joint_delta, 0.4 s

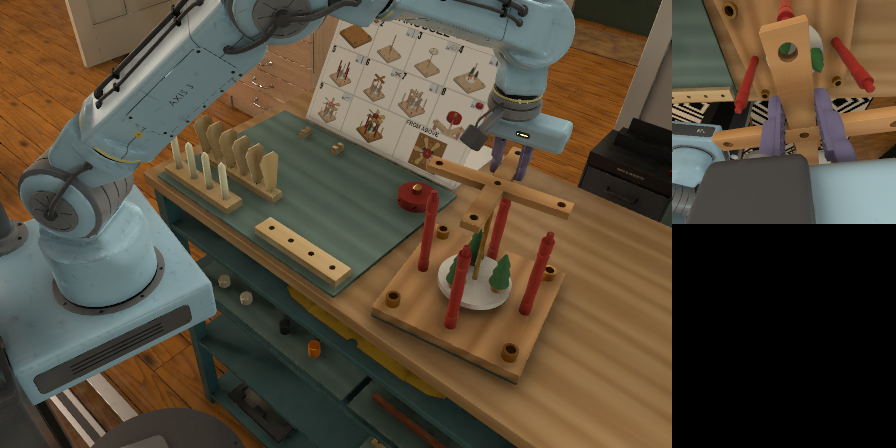R joints 48 41 30 77 -44 80 -61, 565 -305 241, 0 0 -100, 37 -93 0, 25. Torso joints 587. Base. Camera -30 -710 710, 45 61 -65, 81 -59 1

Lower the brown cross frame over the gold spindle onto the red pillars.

R507515509519494467526475 T499
